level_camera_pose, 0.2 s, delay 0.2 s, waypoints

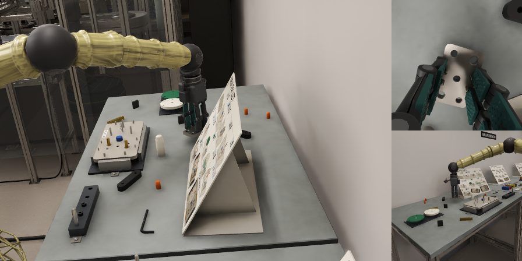R -49 610 1377, 1 100 0, 71 -1 -70, 37. Base. Camera 672, -3 42 91, 100 8 0
R488653594501600500571499430037 B500500500

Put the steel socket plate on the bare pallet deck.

R466638587501600500549500413028
